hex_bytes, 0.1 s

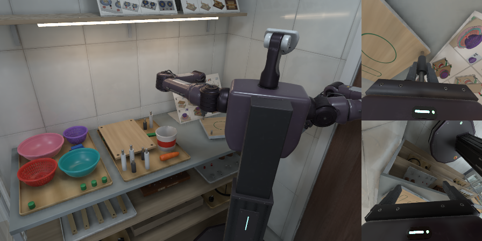R 646 659 1130, -38 91 17, -41 0 -91, 110. L 176 730 1483, 20 94 28, -80 0 59, 23. Base. Camera 823, 1 48 88, 100 -2 0

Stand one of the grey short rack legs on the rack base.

80080080080080080000080C7FB81B800800800FFF800800800
